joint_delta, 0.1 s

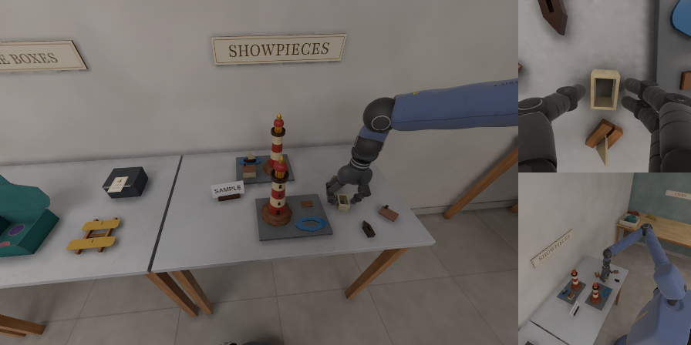R joints 112 49 -126 120 -67 3 71, 644 -303 36, 0 0 -100, 7 100 0, 55, tips 0 -39 176, 15 38 178, -15 38 178. Torso joints 630. Base. Camera 139 -2 650, 72 4 -69, 5 -100 0

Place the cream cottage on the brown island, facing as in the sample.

R496501499499503496499492t500504500i500497500m500495500
